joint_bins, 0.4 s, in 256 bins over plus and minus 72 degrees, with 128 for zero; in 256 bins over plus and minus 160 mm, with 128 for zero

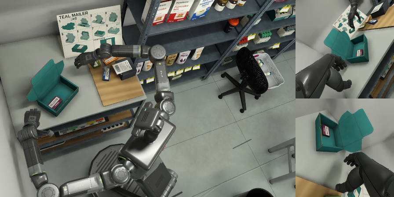R joints 105 51 -111 87 98 -40 -19, 590 -249 990, 18 -13 -97, 65 76 2, 76, tips 15 1 124, 21 92 126, 4 92 126, -12 92 122, -28 94 107. L joints 101 55 -99 90 113 -44 -31, 556 211 1027, 15 -10 -98, -54 82 -16, 43, tips 15 -18 124, 21 -76 125, 4 -76 125, -13 -77 122, -28 -78 109. Torso joints 304. Base. Camera 29 537 2620, 6 -46 -88, -82 -53 22

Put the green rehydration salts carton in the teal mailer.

114 141 148 109 157 109 55 201 128 128 128 128 128 128 128 128 128 128 128 128 128 128 128 128 128 128 128 128 128 128 116 128 128 128 128 128 128 128 128 128 128 128 128 128 128 128 128 128 128 128
